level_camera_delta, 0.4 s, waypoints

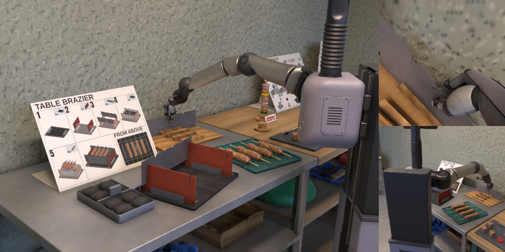R -75 576 1897, 0 100 0, -66 0 75, 0, tips 13 34 104, 20 43 106, 5 43 104, -8 34 51. Base. Camera 641, 1 30 95, 100 -2 0

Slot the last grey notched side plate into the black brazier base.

R501482500500500500500t504532481i495481491m498485491r500501497 B500500500
